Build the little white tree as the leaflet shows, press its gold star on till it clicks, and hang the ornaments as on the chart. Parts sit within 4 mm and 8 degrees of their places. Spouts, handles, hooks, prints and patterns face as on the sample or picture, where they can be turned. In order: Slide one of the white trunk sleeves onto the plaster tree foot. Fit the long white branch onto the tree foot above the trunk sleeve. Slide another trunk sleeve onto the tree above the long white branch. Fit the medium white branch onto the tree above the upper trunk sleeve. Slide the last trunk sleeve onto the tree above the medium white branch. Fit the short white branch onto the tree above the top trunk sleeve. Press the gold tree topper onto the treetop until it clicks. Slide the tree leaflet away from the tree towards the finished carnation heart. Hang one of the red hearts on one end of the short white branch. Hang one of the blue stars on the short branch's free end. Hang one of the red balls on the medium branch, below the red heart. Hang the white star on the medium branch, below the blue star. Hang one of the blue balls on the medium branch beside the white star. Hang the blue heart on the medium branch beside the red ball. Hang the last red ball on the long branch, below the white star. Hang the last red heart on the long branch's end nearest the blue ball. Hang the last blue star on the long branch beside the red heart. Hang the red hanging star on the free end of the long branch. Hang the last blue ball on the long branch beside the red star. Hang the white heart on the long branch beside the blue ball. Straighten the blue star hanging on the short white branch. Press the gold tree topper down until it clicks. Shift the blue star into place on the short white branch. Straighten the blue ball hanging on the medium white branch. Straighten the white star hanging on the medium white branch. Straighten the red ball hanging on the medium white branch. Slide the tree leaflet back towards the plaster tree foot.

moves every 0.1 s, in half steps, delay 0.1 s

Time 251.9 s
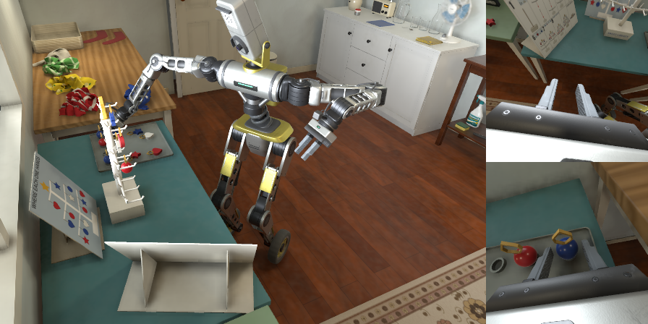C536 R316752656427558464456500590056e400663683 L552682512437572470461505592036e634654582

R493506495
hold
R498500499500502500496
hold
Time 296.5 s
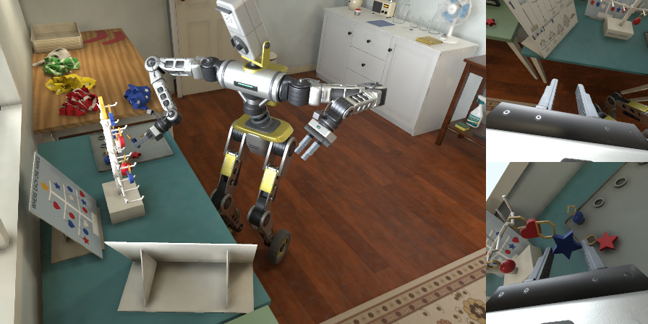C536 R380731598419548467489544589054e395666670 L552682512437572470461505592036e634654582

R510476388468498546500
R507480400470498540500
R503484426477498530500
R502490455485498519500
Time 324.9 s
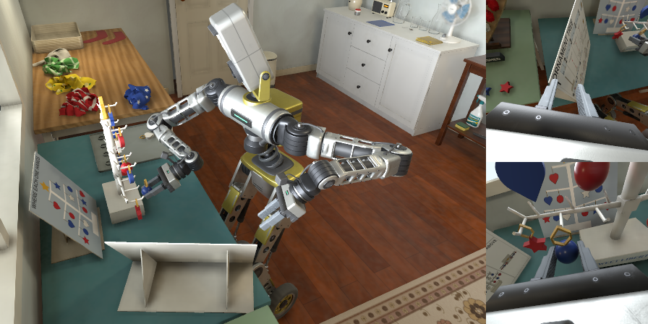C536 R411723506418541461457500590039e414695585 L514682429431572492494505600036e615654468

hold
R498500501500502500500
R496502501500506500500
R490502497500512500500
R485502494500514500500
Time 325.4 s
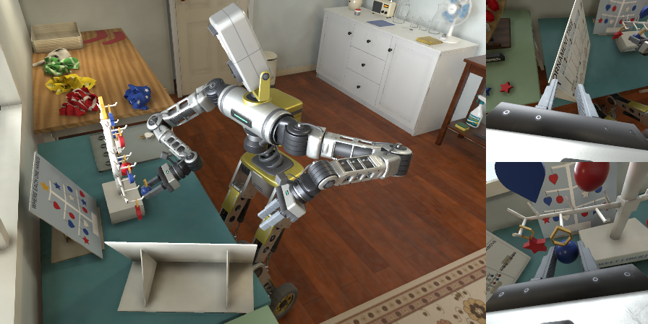C536 R410723506417541462459500591039e414695585 L514682429431572492494505600036e615654468

R477504492500510500500
R472508488
R468510487500502500500
R470512487
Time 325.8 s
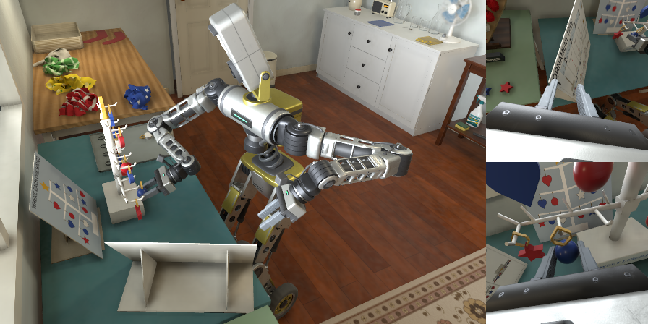C536 R406724504415541468465500594039e414696582 L514682429431572492494505600036e615654468

R475514487
R480514490
R487512494
R492510498
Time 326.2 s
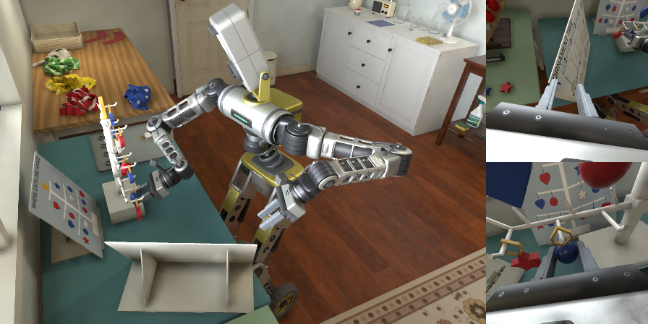C536 R400726501414541469466500594039e414696582 L514682429431572492494505600036e615654468

R499506498
R501504498
hold
hold
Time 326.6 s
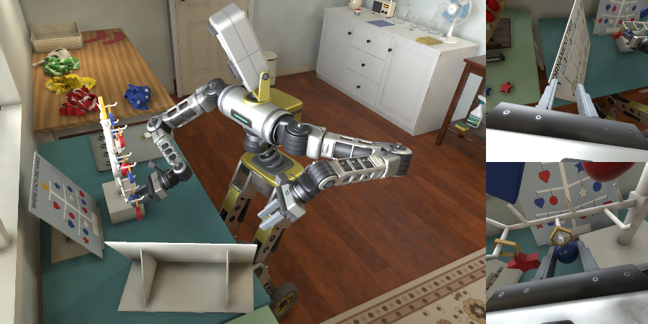C536 R399728501414541469466500594039e414696582 L514682429431572492494505600036e615654468

hold
R500500500500500500513
hold
hold
hold
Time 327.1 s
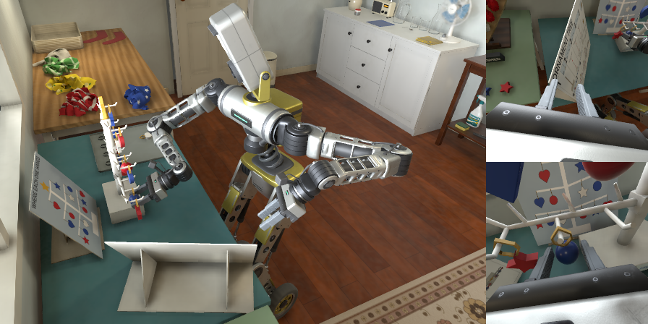C536 R399728500414541469466500594052e414696582 L514682429431572492494505600036e615654468

hold
hold
R507496504
R519490507
R531488517499500498500
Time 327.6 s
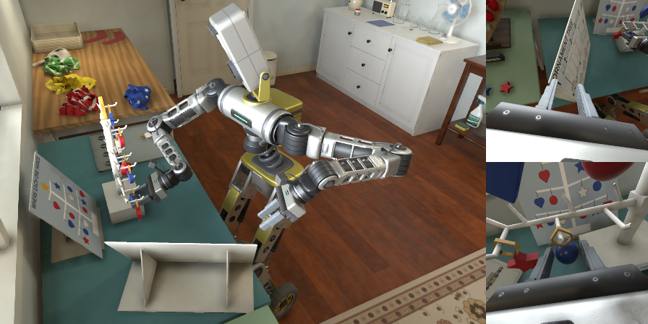C536 R400728501414541469466500594052e414696582 L514682429431572492494505600036e615654468

R543490531495500496500
R542498556490502493500
R530510579485504487500
R512520599482506482503e500484604
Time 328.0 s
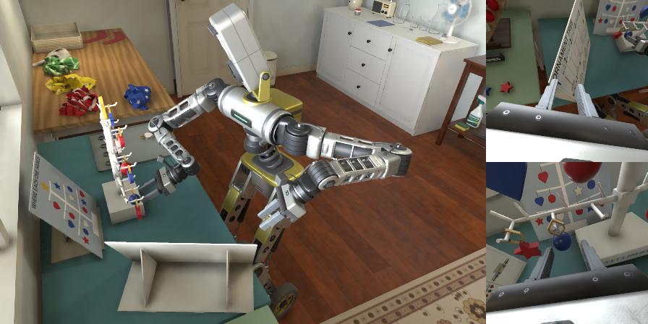C536 R408726508416543467466505594052e415697586 L514682429431572492494505600036e615654468

R494524610482506482500e501462623
R482524615486506484500
R474522615490506483500
R470518614494506484500
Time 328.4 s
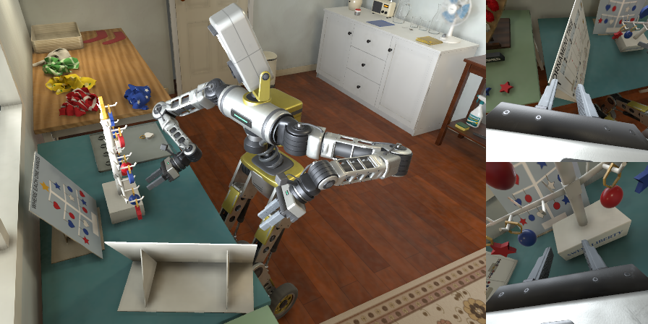C536 R408731531420549465472521594055e416691611 L514682429431572492494505600036e615654468

R466516613496506484500
R464516614497506482500
R461516616499506483500
R461514616500508484500
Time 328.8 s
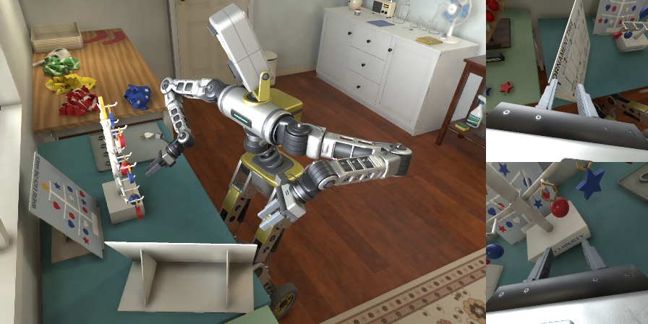C536 R401734555426557466479528594055e423671635 L514682429431572492494505600036e615654468

R463512616500508484500
R464512614500508484500
R463512616502508484500
R465512617505510483500e550440522
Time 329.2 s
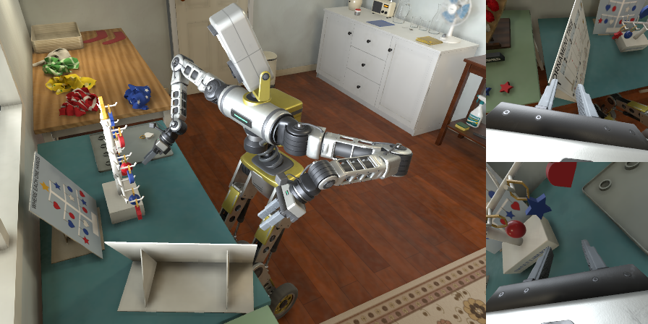C536 R393737580431566470488530595055e435650647 L514682429431572492494505600036e615654468

R469510618505510481500
R471508617505510481500
R473508619507512481500
R475506620509514482500
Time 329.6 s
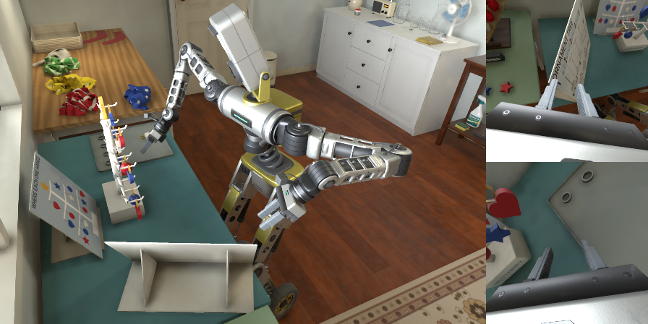C536 R386739605439576477498527596055e444638650 L515682429431572492494505600036e615654468

R480504621510514480500
R486504623512516479500
R494502625515518477500
R503500621517518476500
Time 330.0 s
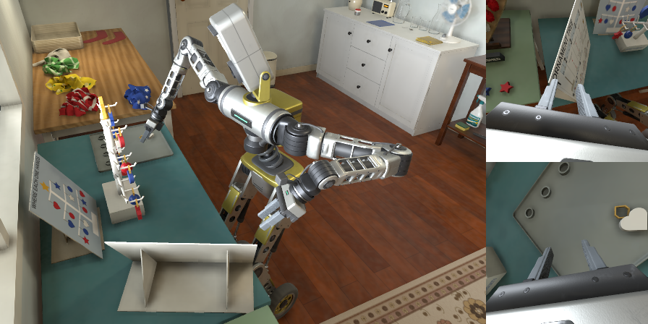C536 R381740631449585489512520597055e444631647 L514682429431572492494505600036e615654468

R511498615519518476500
R515498596516518480500
R514496568513514485500
R510498538508508492500
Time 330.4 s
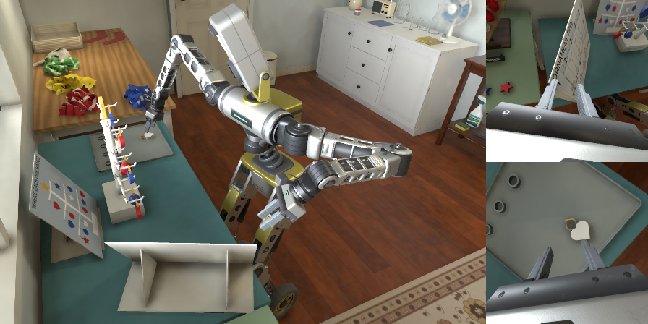C536 R383740655464593506527505596055e435626639 L514682429431572492494505600036e615654468

R506500516
hold
hold
R501500498
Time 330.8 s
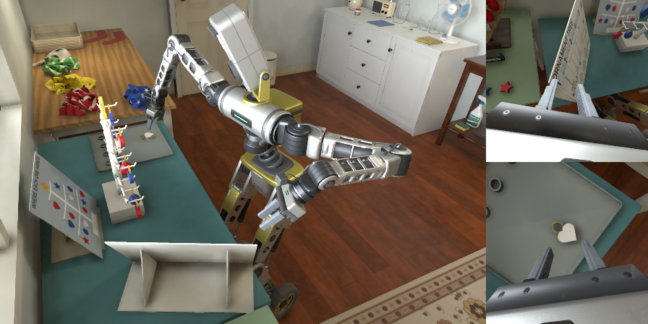C536 R384740660467594511531500595055e433625638 L514682429431572492494505600036e615654468

R498504499
R496512501
R493526502500502500500
R489540503500504500500
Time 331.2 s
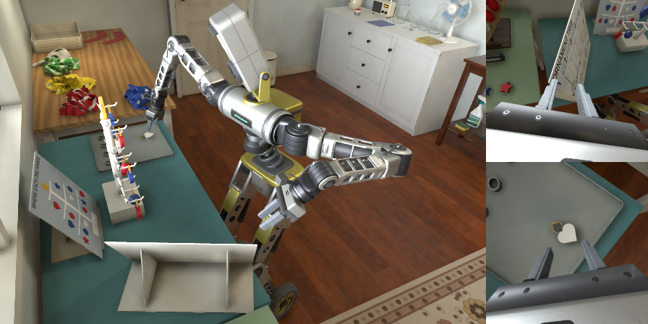C536 R384742660467594511531500595055e433626638 L514682429431572492494505600036e615654468

R484548504
R484552506500502500500
R486546506500502500500
R488536505
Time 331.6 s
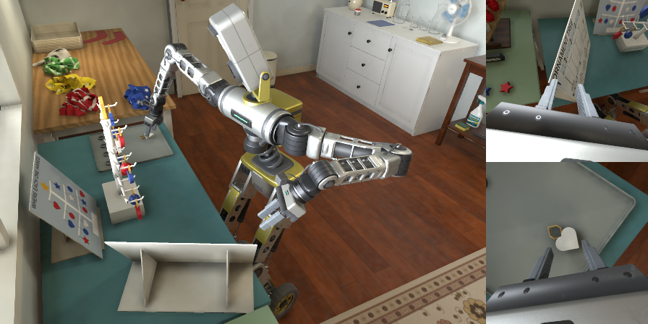C536 R381752661468594511533500594055e429636639 L514682429431572492494505600036e615654468

R491524502
R496514501
hold
hold
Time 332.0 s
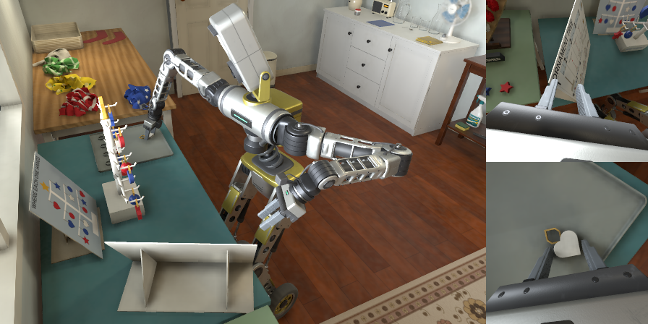C536 R379757662468594511533500594055e427642639 L514682429431572492494505600036e615654468

R500500500500500500494
hold
R500500500500500500494
hold
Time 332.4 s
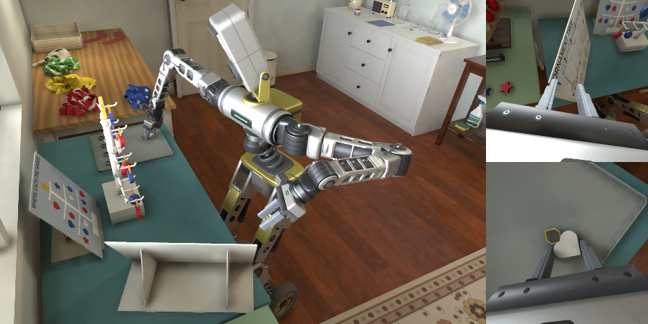C536 R379757662468594511533500594046e427642639 L514682429431572492494505600036e615654468

R500500500500500500494
hold
R500496500500500500494
R500488500
R499474489501500502500
R498460470502500509500
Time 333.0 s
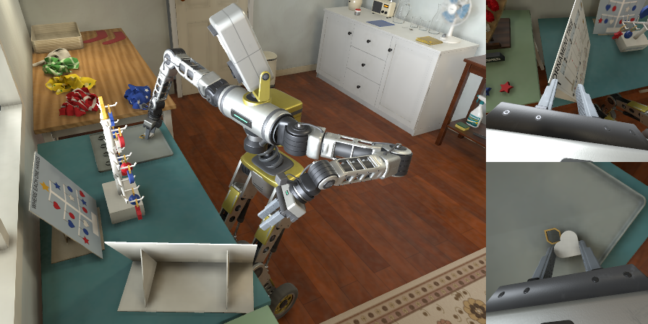C536 R379756662468594511533500594045e427641639 L514682429431572492494505600036e615654468

R498452441501500517500
R502454411501498525500
R508462390498498531500
R515470382495498532500
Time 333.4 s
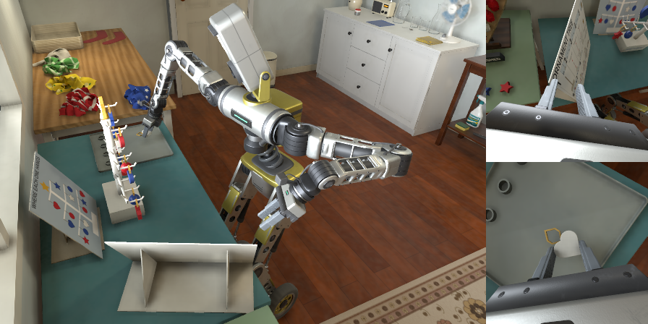C536 R379746650457589512533503594045e431631638 L514682429431572492494505600036e615654468

R520474377493498533500
R527478377491498533500
R528480377489498532500
R530482378489498532500
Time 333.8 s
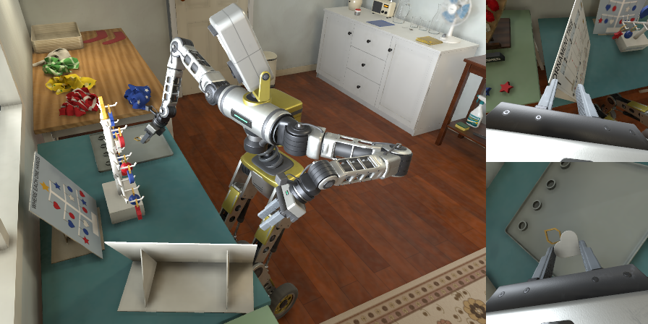C536 R383740624437577508530515594045e435631642 L514682429431572492494505600036e615654468

R530482378486498534500
R532482378484500533500
R534482379484500533500
R534482379484498535500
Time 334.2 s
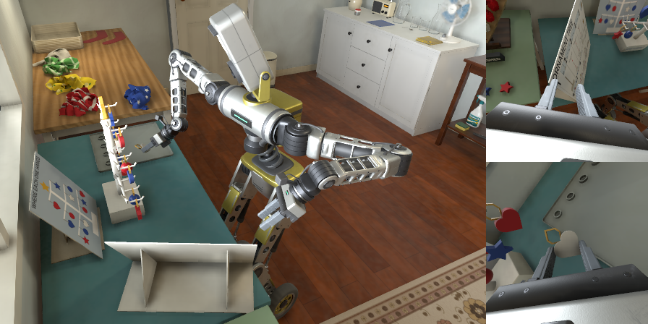C536 R390736598420560500524530592045e431648644 L514682429431572492494505600036e615654468

R532482378481498536500
R530482380480498536500
R530482378480498536500e501646432
R531482376477496537500
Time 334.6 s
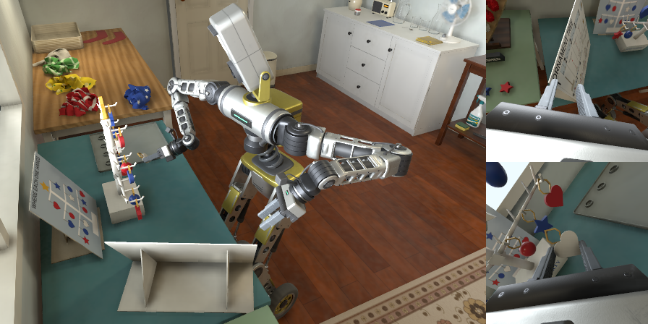C536 R397732572408538493512547587045e428679637 L514682429431572492494505600036e615654468

R528478373475494539500
R525476374474494540500e540614411
R520474377473492542500e550600412
R517474382473492544500
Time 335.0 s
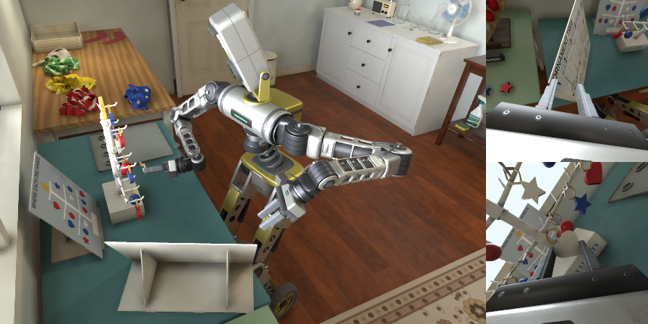C536 R403728545401508486494563577045e432706618 L514682429431572492494505600036e615654468

R509476401477492539500
R503482430484492529500
R503490461491494516500
R500496485
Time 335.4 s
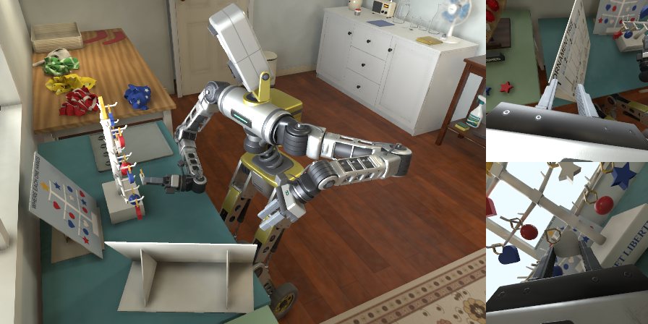C536 R405723524404478482472570565045e438718601 L514682429431572492494505600036e615654468

hold
hold
R500500500
R498500499
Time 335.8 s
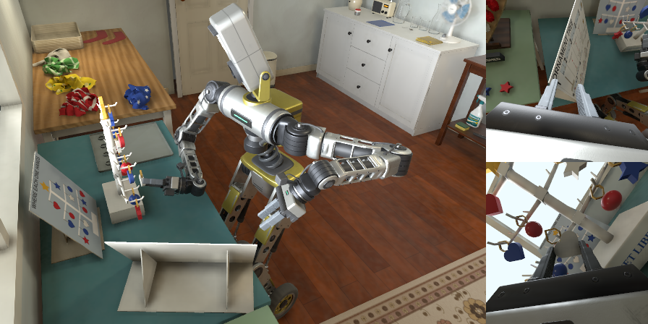C536 R405722522405475482469570564045e438718600 L514682429431572492494505600036e615654468

R493500496498500499500
R483502493
R474504489498498499500
R469508485
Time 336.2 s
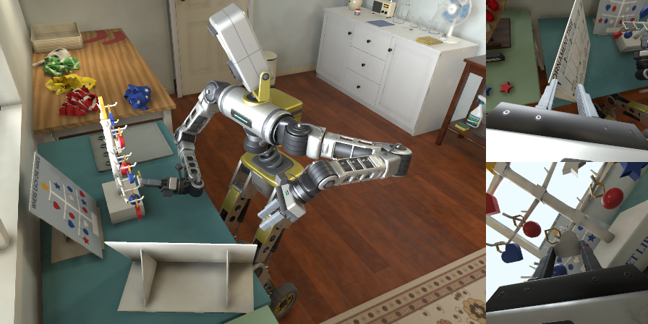C536 R403722521405475482469571563045e437718599 L514682429431572492494505600036e615654468

R469510485
R471514486
R474516489
R480514490
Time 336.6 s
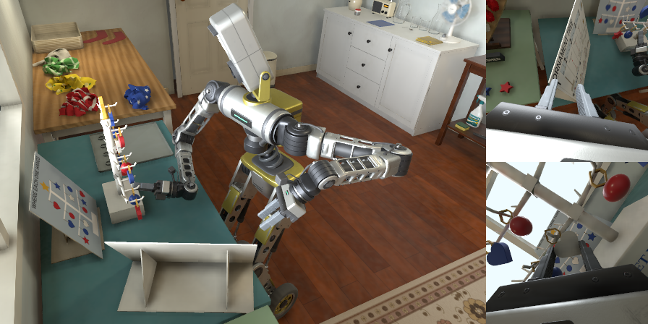C536 R396725518405475481469571563045e436718597 L514682429431572492494505600036e615654468

R487512494
R495510496
R498506499
R500502500
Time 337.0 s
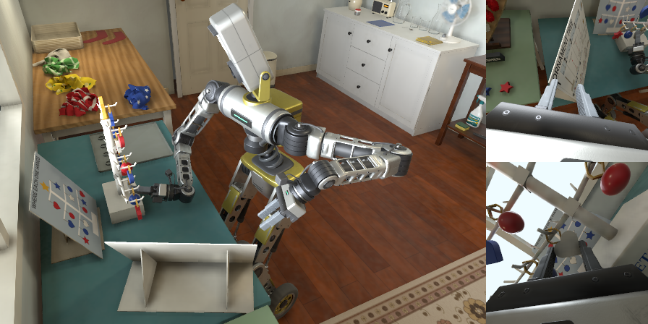C536 R394727517405475481469571563045e436718595 L514682429431572492494505600036e615654468

hold
hold
R500500500500500500511
hold
hold
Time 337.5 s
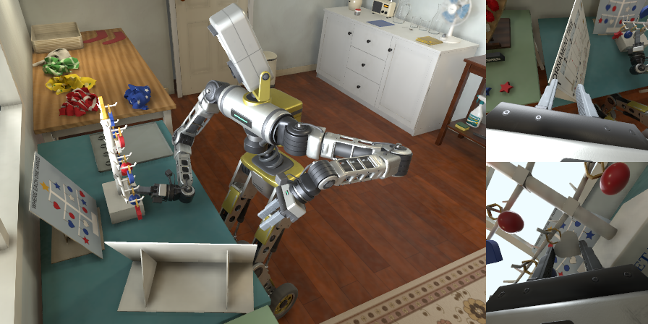C536 R394727517405475481469571563057e436718595 L514682429431572492494505600036e615654468

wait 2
R502502501
R510502503
R524506505
R539500515505500504500
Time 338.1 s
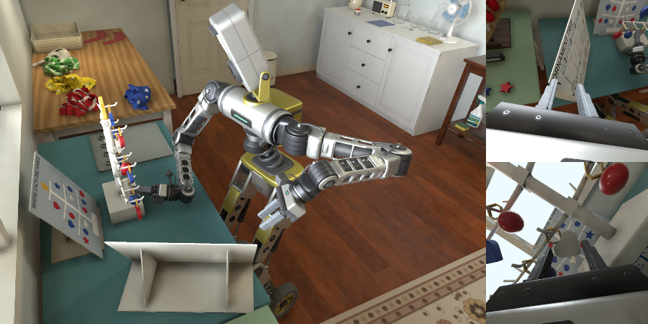C536 R395728517405475481469571563056e436718595 L514682429431572492494505600036e615654468

R553488534516500509500e502496530
R549466553525500513508
R534440570532500519500e488470578
R511420578533502522500e486454594
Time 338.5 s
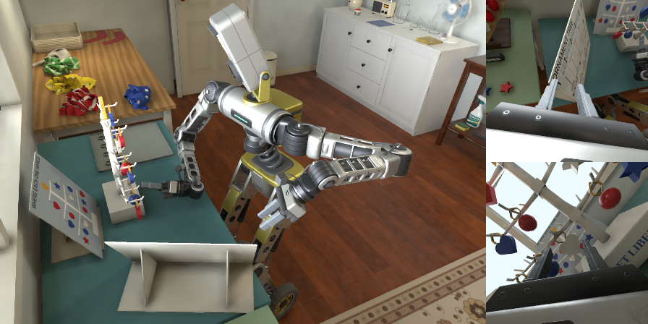C536 R405725524406473478465563570065e437717602 L514682429431572492494505600036e615654468

R490410578531502521500
R474406576528502520500
R465406571526502520500
R459404565525502522500
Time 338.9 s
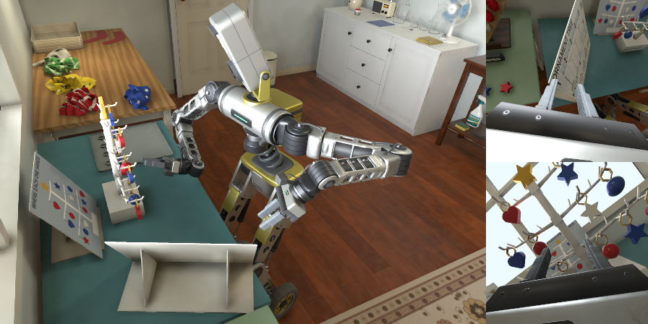C536 R404707541411465472458539582064e432704621 L514682429431572492494505600036e615654468

R452404561525504522500
R447406554525504522500
R444408544525504522500
R451424534522504519500
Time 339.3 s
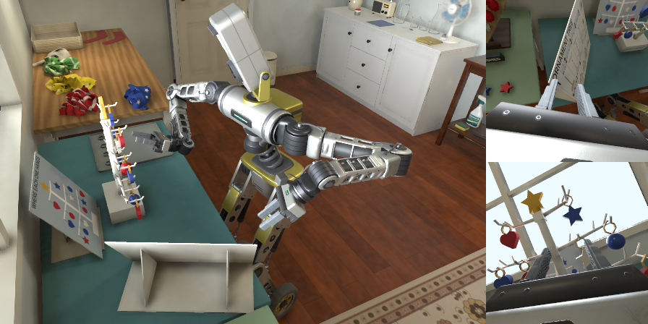C536 R394686554416458466456516588064e427679636 L514682429431572492494505600036e615654468

R465446521515504513500
R478470511508504508500
hold
hold
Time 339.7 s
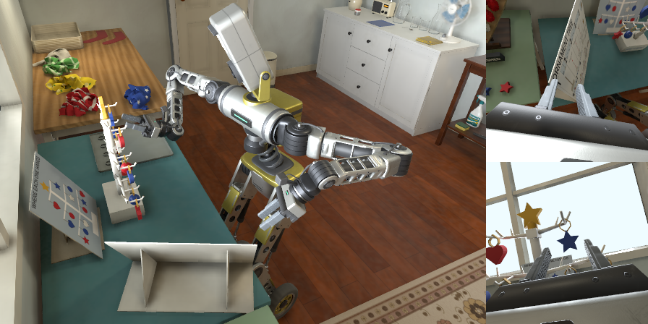C536 R386674559420453463457501590064e427662641 L514682429431572492494505600036e615654468

hold
hold
hold
R497498497
R491494495500498500500
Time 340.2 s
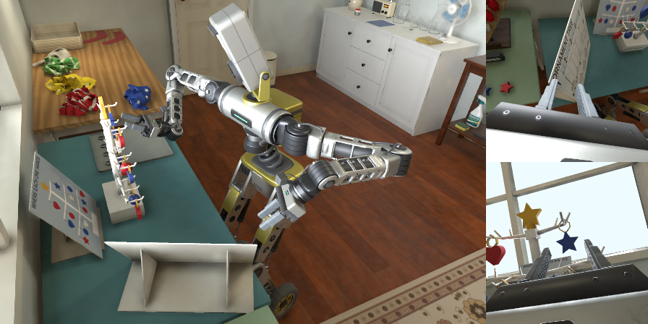C536 R386674559420453463458500591064e427663641 L514682429431572492494505600036e615654468

R483488493
R476484491500498500500
R470484487
R471484486500498500500
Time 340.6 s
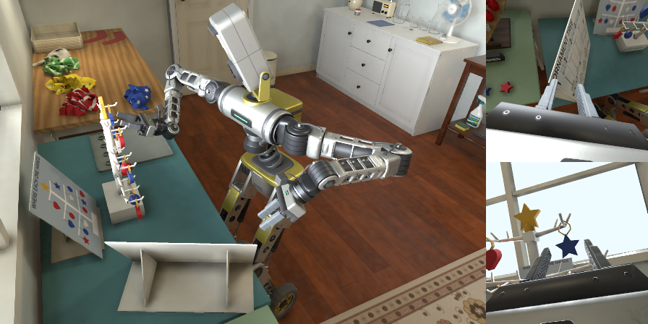C536 R381671557420453462457500590064e427662641 L514682429431572492494505600036e615654468

R477486487
R480488490
R487492494
R492496498
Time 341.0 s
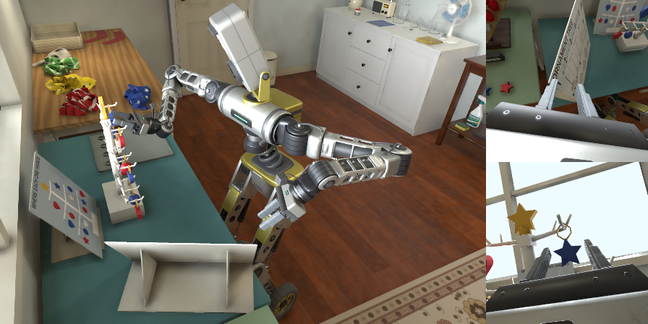C536 R376668554421453461456500590064e427663640 L514682429431572492494505600036e615654468

hold
R500500500
R500500500500500500494
hold
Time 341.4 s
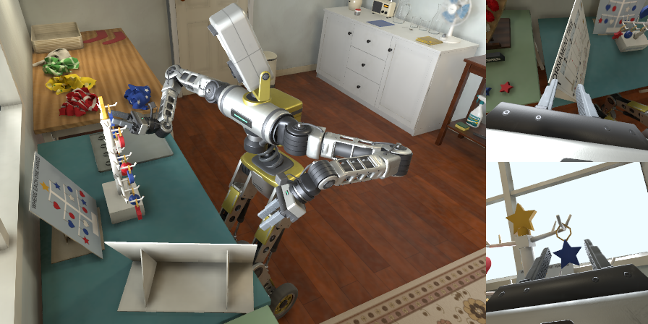C536 R376668554421453461456500590062e427663640 L514682429431572492494505600036e615654468

R500500500500500500494
hold
R500500500500500500494
hold
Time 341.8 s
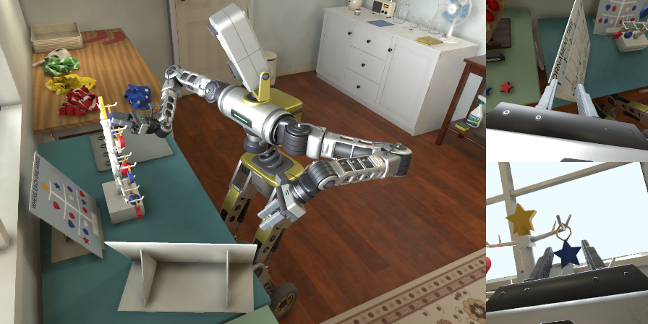C536 R376668554421453461456500590054e427663640 L514682429431572492494505600036e615654468

R500500500500500500494
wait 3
R500498500
R500496500
R502494501
R502494501
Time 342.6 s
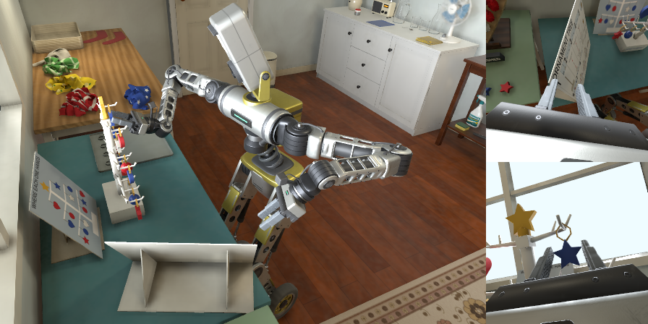C536 R376668554421453461456500590054e427662640 L514682429431572492494505600036e615654468

R504496501
R506498502
R506502502502500501500
hold
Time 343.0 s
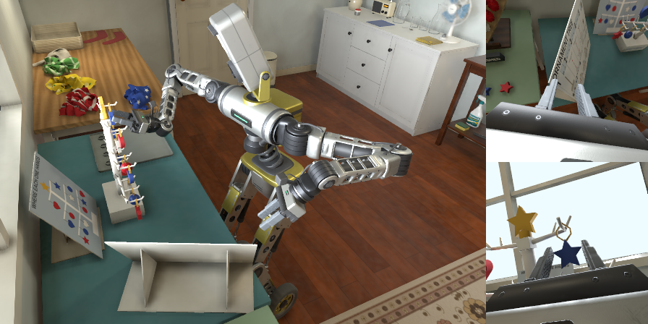C536 R377667554421453461456500590054e427662641 L514682429431572492494505600036e615654468

R502504501
R500504500
R500506500
hold
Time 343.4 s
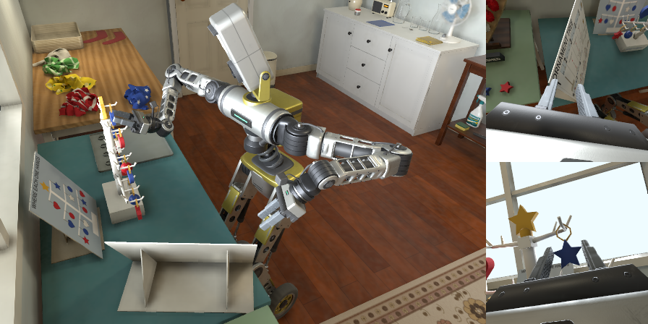C536 R377668555421453461456499590054e427661641 L514682429431572492494505600036e615654468

hold
hold
hold
hold
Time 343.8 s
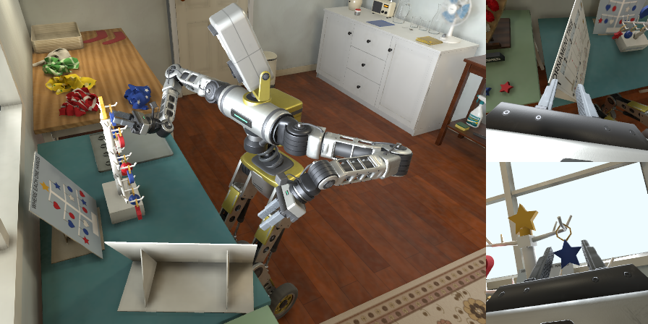C536 R377668555421453461456500590054e427662641 L514682429431572492494505600036e615654468

hold
hold
hold
R500500500500500500511 L488502490510500501500
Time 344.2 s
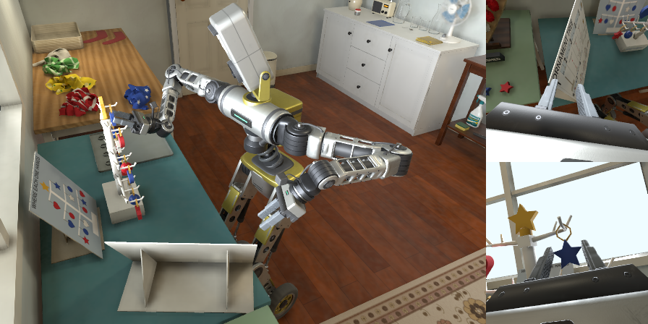C536 R377668555421453461456500590054e427662641 L514682429431572492494505600036e615654468

L473504478520502504500
R500502500 L451506459536504504500
R502502501 L434506446548506505500
R509506505 L423510447555506503500
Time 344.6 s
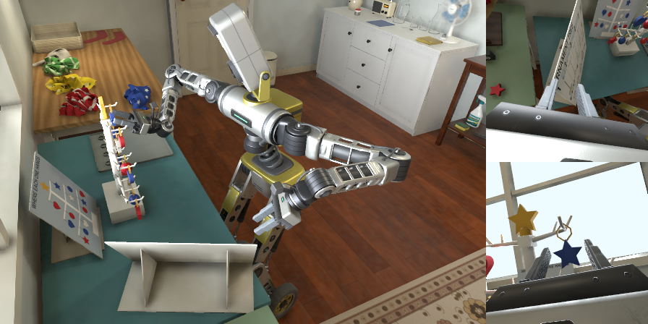C536 R377668555421453461456500590065e427662641 L509682424429571504495490599036e609654459

R519508514499502502500 L425514456554506501500
R527498530498506506500 L440516471542504499500
R526480541497512510500 L459512484525502501500
R508444546497516512500 L481506495512500501500
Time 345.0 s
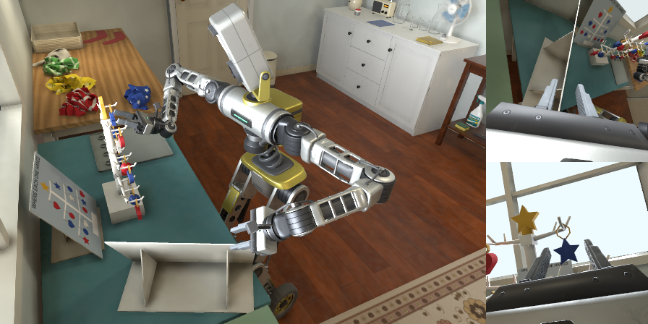C536 R381669558421452463458499591065e428660641 L494685415430563533500454589036e591656439

R488416544497516512500
R471396536497512510500
R463392527e541432518
R464386523498502501500e550432520
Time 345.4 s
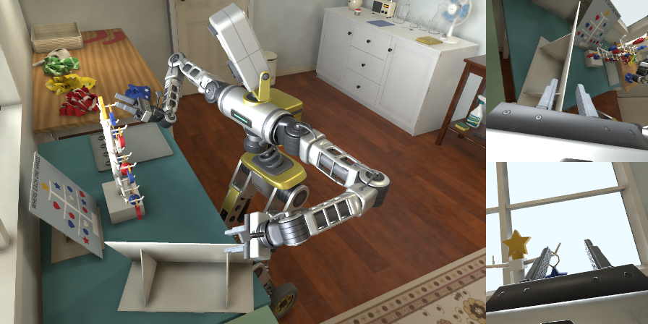C536 R379653567421445472467498594065e432647644 L491686414429561536501449586036e588656437

R466386524499498498500
R473388523500494494500
R480390528502490492500
R491398533503486490500
